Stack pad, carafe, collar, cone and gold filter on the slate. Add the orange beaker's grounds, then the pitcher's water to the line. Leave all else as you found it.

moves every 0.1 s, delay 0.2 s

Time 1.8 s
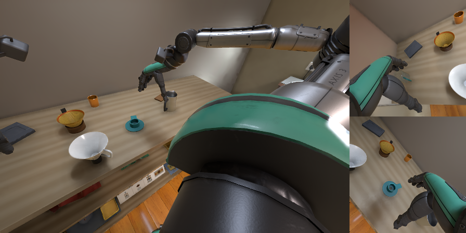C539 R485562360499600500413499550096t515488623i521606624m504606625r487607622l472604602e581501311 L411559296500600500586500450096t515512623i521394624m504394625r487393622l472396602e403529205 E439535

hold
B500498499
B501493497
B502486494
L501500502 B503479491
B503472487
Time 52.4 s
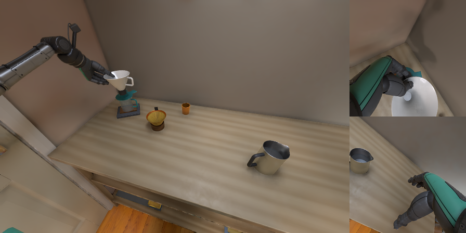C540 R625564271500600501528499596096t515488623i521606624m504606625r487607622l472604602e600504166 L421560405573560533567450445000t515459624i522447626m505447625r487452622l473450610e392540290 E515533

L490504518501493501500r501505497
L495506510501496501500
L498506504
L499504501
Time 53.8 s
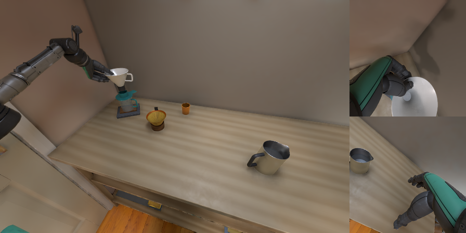C540 R625564271500600501528499596096t515488623i521606624m504606625r487607622l472604602e599504166 L415563415567559545574451454000t515459624i522447626m505447625r488452621l473450610e400540298 E515533

L501511499
L500512499
L500511500
L500511500
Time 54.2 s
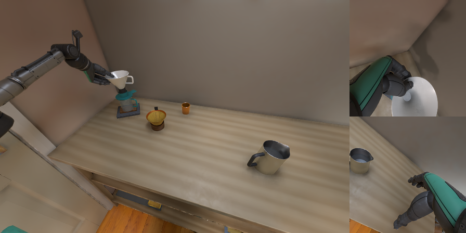C540 R625564271500600501528499596096t515488623i521606624m504606625r487607622l472604602e599504166 L416567415568558546574451453000t515459624i520447626m504447625r488452621l473450610e398541296 E515533

L500508500
L500505499
hold
L500501499
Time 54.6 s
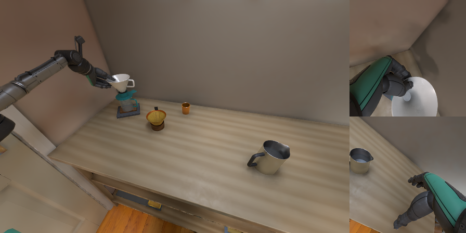C540 R625564271500600501528499596096t515488623i521606624m504606625r487607622l472604602e599504166 L416571415568558546573451453000t515459624i520447626m504447624r488452621l473450610e398542296 E515533

hold
hold
Lt502486495i500511496m500503499r500502499
Lt499500500i500501500m500501500r500499500
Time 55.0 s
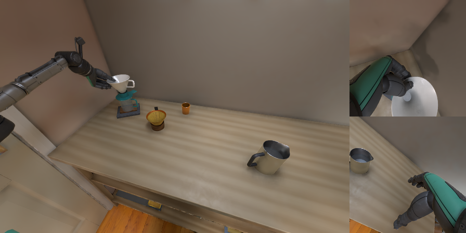C540 R625564271500600501528499596096t515488623i521606624m504606625r487607622l472604602e599504166 L415572415568558546573451453000t515459624i520447625m504448624r488453621l473450610e397543296 E515533

Lt500501500i500499500m500499500l500499500
Lt500501500i499498500m500498500r500498500l500498500
Lt500501500i499498500m500497500r500497500l500497500
Lt500501500i500497500m500497500r500497500l500496500
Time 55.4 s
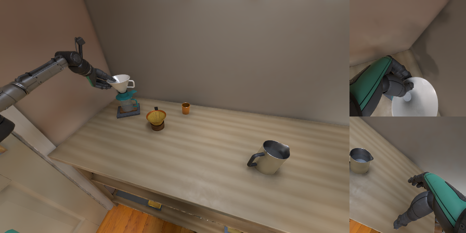C540 R625564271500600501528499596096t515488623i521606624m504606625r487607622l472604602e599504166 L415572415568558546573451453001t515462624i521445626m504447625r488452621l473450610e397543296 E515533

Lt500509499i500491499m500491500r500487501l500488500
Lt500513499i501490499m500490500r500488500l500484500
Lt500510500i501492500r500492500l500489500
Lt500504501m500496501r500493500l500494500
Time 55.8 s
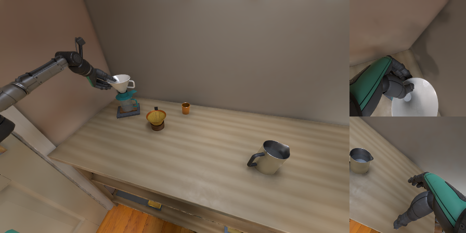C540 R625564271500600501528499596096t515488623i521606624m504606625r487607622l472604602e599504166 L416572415568558546573451453012t515467624i520439625m504440625r488443622l473441610e397543296 E515533

Lt500500501
hold
Lt500499500
hold
